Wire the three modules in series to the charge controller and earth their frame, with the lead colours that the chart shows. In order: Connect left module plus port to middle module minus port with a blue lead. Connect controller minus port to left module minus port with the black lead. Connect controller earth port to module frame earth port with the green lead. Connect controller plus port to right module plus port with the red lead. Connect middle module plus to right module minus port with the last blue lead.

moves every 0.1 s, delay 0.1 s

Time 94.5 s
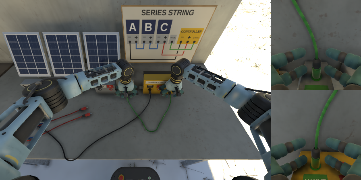C551 R554635352500600500400500496031t519476609i519524609m481524609r481477609e597572289 L489635353500600502400500497031t519524609i519476609m481477609r481523609e431569302 E500551

R498467482 L498468482
R492464473502504501500 L493465474501503500500
R483463466503508503500 L485463469503508501500
R466468466506516507500 L470467470505515501500e456483488
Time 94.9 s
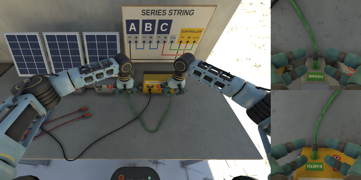C551 R553624347500600501400500497031t519477609i519523609m481523609r481477609e602568286 L488624347500600503400500498030t519523609i519477609m481477609r481523609e425565302 E500551

R450475469509522511500 L458474475508522502500e451486482
R439482473510527514500 L448482481509527503500e447486475
R435487476510529516500 L445487485509529505500
R434492477508530518500 L444492486509529506500
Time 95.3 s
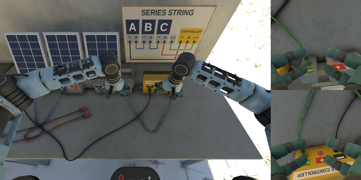C550 R538614337491599513403488521031t519477609i519523609m481523609r481477609e604568285 L475614339500599513402497522030t519523609i519477609m481477609r481523609e407560296 E500551

R434496477507529519500 L445496486508529507500
R434500477505528520500 L445499486507529508500
R434503477503528521500e468524510 L445503486505529509500
R435507477501527521500 L445507487504528510500
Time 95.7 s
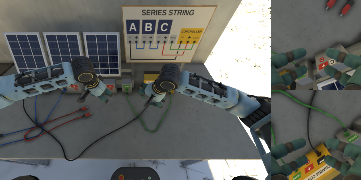C550 R514612329478593529422465551031t519477609i519523609m481523609r481477609e597575288 L455612335499597524417486554030t519523609i519477609m481477609r481523609e390557282 E500551

R436510478500526522500 L447510487503527511500
R441511480499523521500 L452511488502525510500
R449511482499520519500 L459509489501522509500
R461508486499515515500 L468507492501517507500
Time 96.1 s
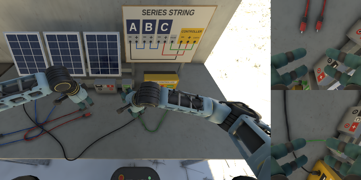C550 R491615322466586538454449572031t519477609i519523609m481523609r481477609e584585290 L436615331497596529442474578030t519523609i519477609m481477609r481523609e380555265 E500551

R473506490499510511500 L478505494500512506500
R486504494499505506500 L488503496
R495502497 L496501498500502502500
R500500498500501501500
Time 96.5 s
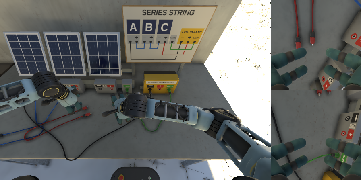C550 R479617319460581543473445579031t519477609i519523609m481523609r481477609e576592289 L427617329495595530459470586030t519523609i519477609m481477609r481523609e377554258 E500551

hold
hold
hold
hold
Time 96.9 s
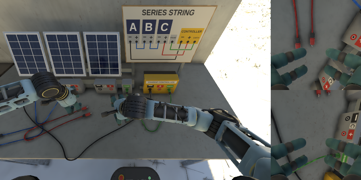C550 R479617319459581543474445579031t519477609i519523609m481523609r481477609e575592288 L426617329495595531459470586030t519523609i519477609m481477609r481523609e377554257 E500551

L502499499
R502500500
L502498499
hold
hold
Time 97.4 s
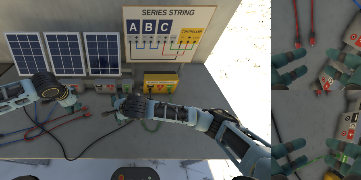C550 R479617319459581543474445579031t519477609i519523609m481523609r481477609e575592288 L426617329495595531459470586030t519523609i519477609m481477609r481523609e377554257 E500551

hold
B500501500
B500506500
B500517500
B501529499
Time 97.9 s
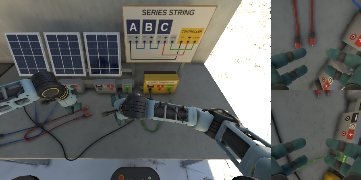C550 R479617319459581543474445579031t519477609i519523609m481523609r481477609e574592288 L426617329494595531459470586030t519523609i519477609m481477609r481523609e376554257 E500551

B501540499
R495500499 B501548500
B501553500
B501554499
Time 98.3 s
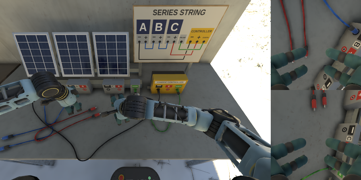C550 R479617319459581543474445579031t519477609i519523609m481523609r481477609e574592288 L426617329494595530459470586030t519523609i519477609m481477609r481523609e376554257 E500551

B501553499
B501549499
B501543500
B500534500
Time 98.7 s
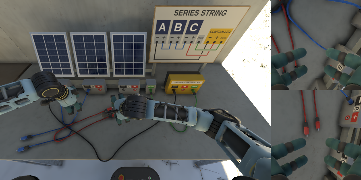C550 R479617319459581543474445579031t519477609i519523609m481523609r481477609e576592288 L427617329495595531459470586030t519523609i519477609m481477609r481523609e377554257 E500551

B500522500
B500510499
hold
hold
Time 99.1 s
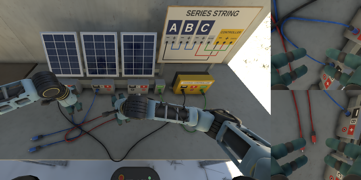C550 R480617319460581543474445579031t519477609i519523609m481523609r481477609e578592288 L428617329495595531459470586030t519523609i519477609m481477609r481523609e379554258 E500551

hold
hold
hold
hold
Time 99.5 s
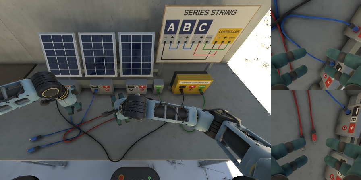C550 R479617319459581543474445579031t519477609i519523609m481523609r481477609e575592288 L426617329494595531459470586030t519523609i519477609m481477609r481523609e376554257 E500551

hold
L503499499
hold
hold
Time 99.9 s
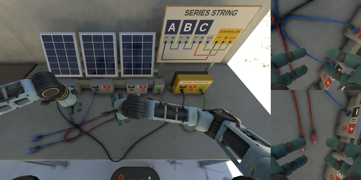C550 R479617319459581543474445579031t519477609i519523609m481523609r481477609e575592288 L426617329495595531459470586030t519523609i519477609m481477609r481523609e377554257 E500551

hold
R500504500496500496500
R500510501491500491500
R499519502484500484500
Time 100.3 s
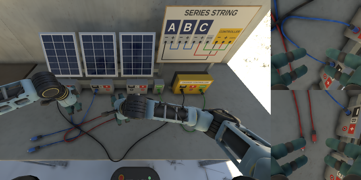C550 R479618319460582542473446580031t519477609i519523609m481523609r481477609e575592288 L426617329495595531459470586030t519523609i519477609m481477609r481523609e377554257 E500551

R498525502479500479500
R497528502476500477500
R497526502476500477500
R498521501480500482500
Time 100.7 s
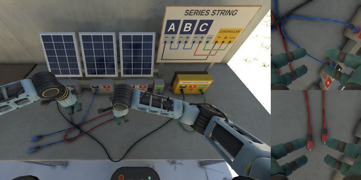C550 R479625319478594524465469588031t519477609i519523609m481523609r481477609e562589292 L426617329494595531459470586030t519523609i519477609m481477609r481523609e377554257 E500551

R500514500486499487500
R501508499493500493500
hold
hold
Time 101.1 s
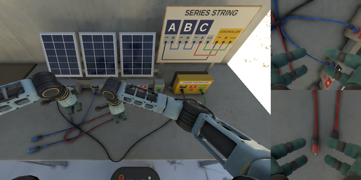C550 R479633320499600501461499592031t519477609i519523609m481523609r481477609e551586293 L427617329495595531459470586030t519523609i519477609m481477609r481523609e377554257 E500551

R501499499500500500500
hold
hold
R501505499
R501511500501501500500t500504498i500495497m500495497r500505497
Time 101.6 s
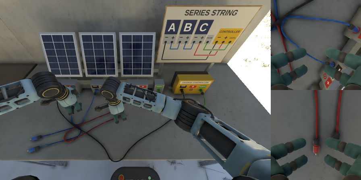C550 R478633319500600500461500592031t519477609i519523609m481523609r481477609e550586294 L427617329495595531459470586030t519523609i519477609m481477609r481523609e377554257 E500551

R502516500t500501500i500499500m500499500r500501500
R501516499500502501500t500505498i500492497m500493497r500507497
R501516499t500499501i500501501m500501501r500499501
R501516499500502501500t500500501i500501501m500501501r500499501
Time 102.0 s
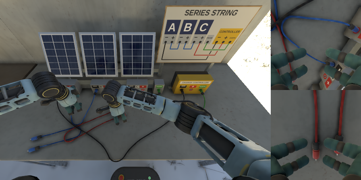C550 R478639320500600500462500593023t519480608i519519607m481519607r481481607e550588293 L427617329495595531459470586030t519523609i519477609m481477609r481523609e377554257 E500551

R501515499
R501514499501501500500t500504500i500496501m500496501r500504501
R501509499t500505500
R501504499t500505500
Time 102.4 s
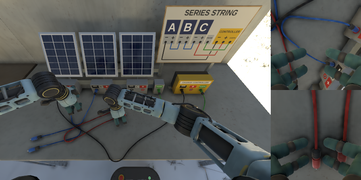C550 R478645320500600500464500593022t519481609i519519609m481519609r481481609e550590291 L427617329495595531459470586030t519523609i519477609m481477609r481523609e377554257 E500551

Rt500505500i500495500m500495500r500505500
Rt500504500i500495500m500495500
Rt500504501r500504501
Rt500504501i500496501m500501501r500499501
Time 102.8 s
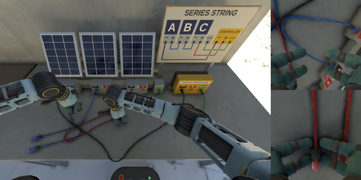C550 R478645320500600501464499593010t519487608i519513609m481514609r481485609e550590291 L426617329495595531459470586030t519523609i519477609m481477609r481523609e377554258 E500551

Rt500505500i500496500
Rt500505500i500495500
Rt500505500i500495500m500501500
Rt500505500i500495500
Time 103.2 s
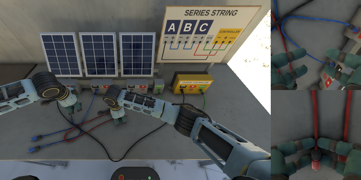C550 R478645320500600501464499593001t519492609i519510609m481515609r481485609e550590291 L426617329495595531459470586030t519523609i519477609m481477609r481523609e377554258 E500551

Rt500504497i500494496m500493496r500506496
Rt500511490i500483485m500482486r500518486
Rt500517482i500476472m500475475r500525475
R501500499t500518481i500475470m500475472r500524473 L503500499
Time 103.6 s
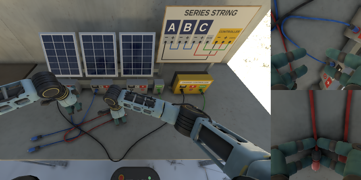C550 R478645320500600500464499593000t519493609i519509608m481513608r481488607e550590291 L426617329495595531459470586030t519523609i519477609m481477609r481523609e377554258 E500551

R501491499t500517482i500476472r500523475 L512501499498500500500
R502481498t500516484 L524504500495500499500
R506475493i500478475 L540507501492500499500
R513474486t500515485 L553511501490501498500
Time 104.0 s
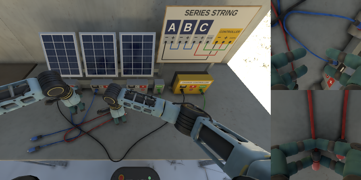C550 R479641319500600501464499593000t519495606i519506606m481512608r481488607e550589292 L432618329495596527459474587030t519523609i519477609m481477609r481523609e378555261 E500551

R521478475e524502502 L563515501488501498500
R528482465e530506498 L567519500487501498500
R530486461e532505497 L565524500487500498500
R528488463e530498501 L559526500488500497500
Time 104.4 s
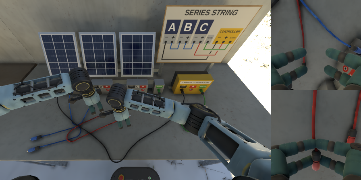C551 R486633310499600501464498593000t519495607i519505606m481512608r481488607e558590292 L454624329497599512459488590030t519523609i519477609m481477609r481523609e389560279 E500551

R522491470e525490505 L546524500491500497500
R516494478e519487507 L533519499494501498500
R510497487e511490505 L518511499
Ri500479476
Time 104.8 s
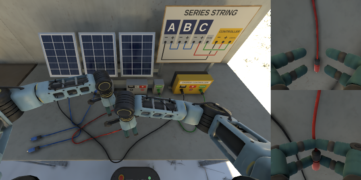C551 R493630300499600501464498593000t519495607i519505606m481512608r481488607e567588292 L469633329499600500459500591030t519523609i519477609m481477609r481523609e403566291 E500551

hold
R500499499
R500499499499501500500r500524474
hold
